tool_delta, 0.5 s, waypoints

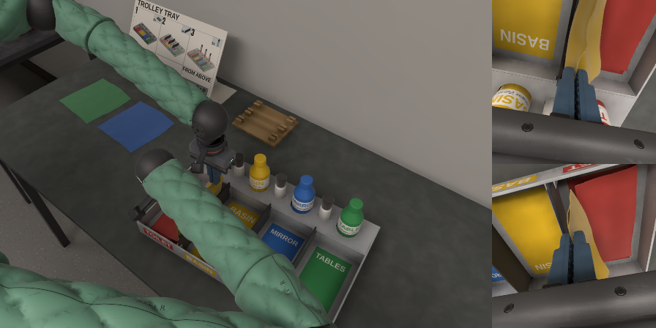R -160 804 549, 10 98 15, -84 0 54, 2. L -83 805 664, 0 100 0, -84 0 54, 3. Base. Camera 922, 0 75 67, 100 0 0

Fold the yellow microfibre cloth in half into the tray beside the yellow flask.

R503473514496500501502 L500474514496501500502 B500500500
